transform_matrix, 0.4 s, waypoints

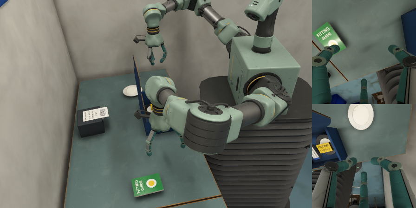R 443 -305 190, 0 0 -100, -49 -87 0, 40, tips 0 -28 147, 24 14 147, -24 14 147. L 395 218 119, 0 -1 -100, 29 -96 1, 128, tips 0 72 146, 62 -36 146, -62 -36 147. Base. Camera 347 885 796, 8 -80 -60, -100 -4 -7
right matrix: 0.872 -0.489 -0.003 0.443 -0.489 -0.872 0.002 -0.305 -0.004 0.000 -1.000 0.190; gripper: 0.040; thumb: 0.000 -0.028 0.147; index: 0.024 0.014 0.147; middle: -0.024 0.014 0.147
left matrix: 0.957 0.291 0.002 0.395 0.291 -0.957 -0.006 0.218 0.000 0.006 -1.000 0.119; gripper: 0.128; thumb: 0.000 0.072 0.146; index: 0.062 -0.036 0.146; middle: -0.062 -0.036 0.147
base: 0.000 0.000 0.000

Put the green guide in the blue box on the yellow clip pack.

right matrix: 0.872 -0.489 -0.004 0.443 -0.489 -0.872 0.002 -0.305 -0.004 0.000 -1.000 0.190; index: 0.025 0.014 0.147
left matrix: 0.740 0.673 0.000 0.442 0.673 -0.740 0.007 0.321 0.004 -0.005 -1.000 0.083
base: 0.000 0.000 -0.001
